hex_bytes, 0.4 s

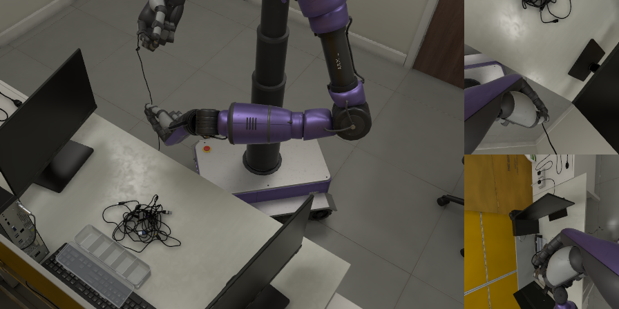R -238 1003 1293, 9 -4 -100, -60 80 -9, 1, tips 27 66 217, 41 94 220, 11 93 218, -18 74 98, -39 73 89. L -286 1345 1295, -67 0 74, 6 -100 6, 0, tips 26 -72 219, 31 -93 220, 11 -79 110, -18 -75 98, -39 -74 89. Camera 2286, 1 78 63, 100 -2 0

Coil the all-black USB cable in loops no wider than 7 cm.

8257E77967E8805912FFF8008008008008008008008008008008008008008008008017FD805800800800FFE800800800800800800800800800800800800800800800
